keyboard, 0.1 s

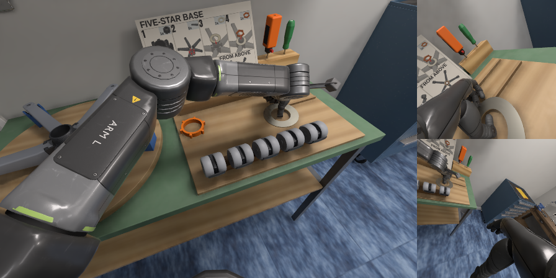R 424 175 11, 0 100 0, 37 0 93, 96, tips 15 -12 123, 21 106 124, 4 106 125, -13 107 122, -28 104 102. L 217 417 504, 5 99 13, -10 14 -99, 23, tips 16 -20 107, 17 -74 107, 6 -43 74, -10 -40 66, -21 -39 59. Base. Head 22 39. Camera 429, -5 75 66, 100 7 0

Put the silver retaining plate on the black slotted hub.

L> x1 thumb 0 -3 0 index 0 2 0
